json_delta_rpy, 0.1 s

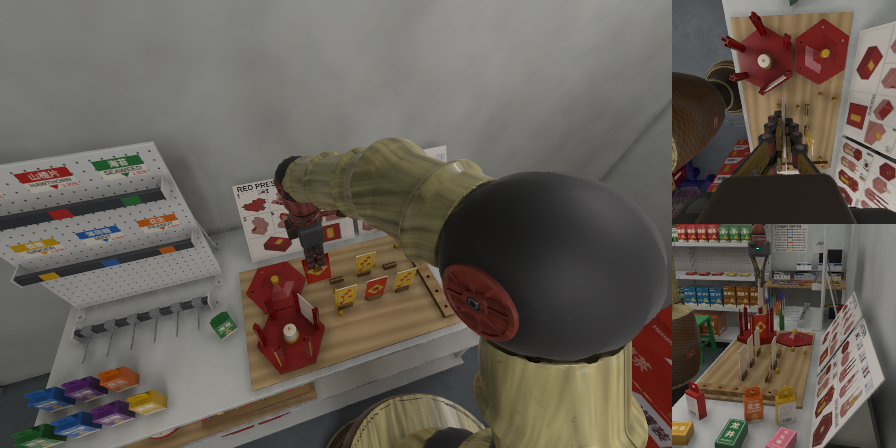R 480 190 326, 3 -7 -100, 98 20 1, 2. Camera 54 185 945, 66 -7 -75, -11 -99 0

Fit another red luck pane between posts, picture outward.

{"arm": {"position": {"x": -22.6, "y": 12.7, "z": 0.8}, "rotation": {"roll": -0.5, "pitch": 0.4, "yaw": 0.0}, "grip": 0.00}}
